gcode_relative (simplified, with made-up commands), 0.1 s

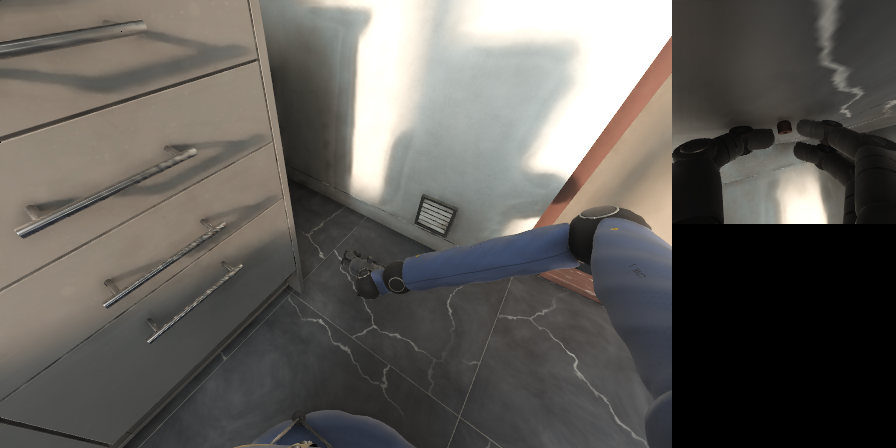R 790 25 18, 80 11 -59, 4 97 23, 23, tips 0 -23 158, 15 24 160, -15 23 160. Base. Head 10 45. Camera 134 12 865, 69 12 -71, 17 -99 0

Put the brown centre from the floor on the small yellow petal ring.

G91 G1 X2.5 Y0.3 Z-1.3 A0.0 B0.0 C0.0 S17.8
M100 (thumb) 0.0 -1.5 0.5
